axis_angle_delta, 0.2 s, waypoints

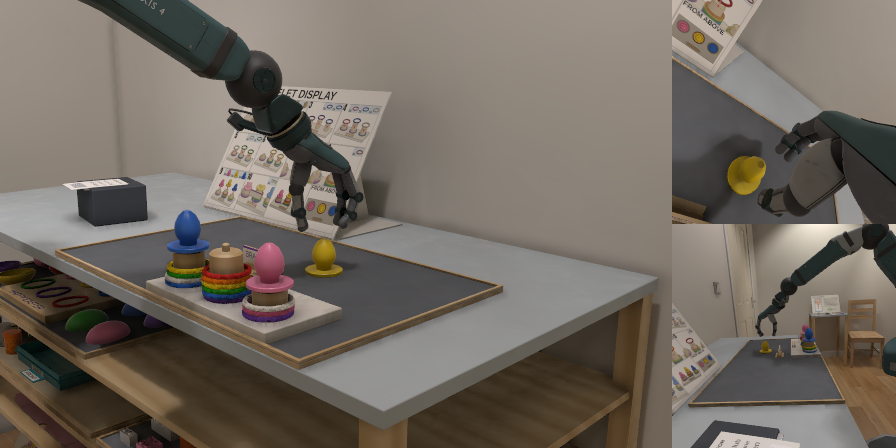R 606 278 894, -1 0 -100, 90 43 -1, 48, tips 15 15 124, 24 78 126, 7 78 125. Base. Camera 551 -781 1135, 7 97 -23, 100 -7 0

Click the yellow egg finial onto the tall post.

position: 0.5 1.7 -1.3; rotation: -0.02 -0.12 0.99 1.1; thumb: 0.0 0.0 0.0; index: 0.0 0.0 0.0; middle: 0.0 0.0 0.0
base: 0.0 0.0 0.0
